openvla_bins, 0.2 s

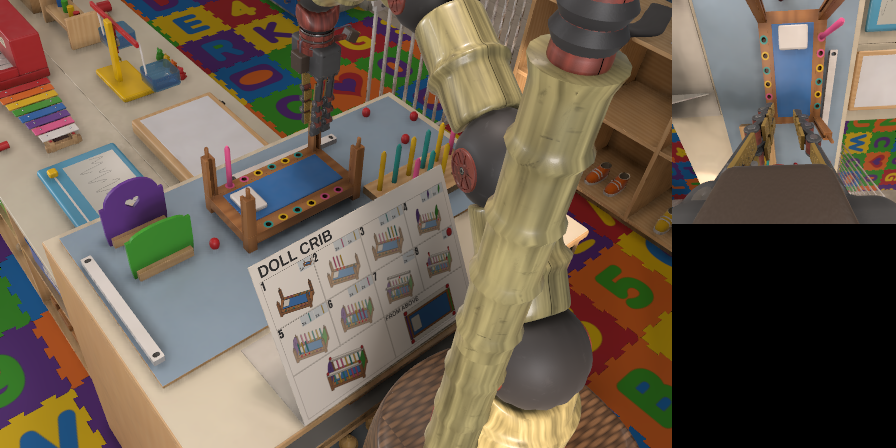R -46 -212 1357, -6 70 71, -62 -58 53, 30. Base. Camera 1037, 5 -71 -70

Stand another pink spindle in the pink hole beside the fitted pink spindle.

166 130 133 128 128 128 58 128 128 128
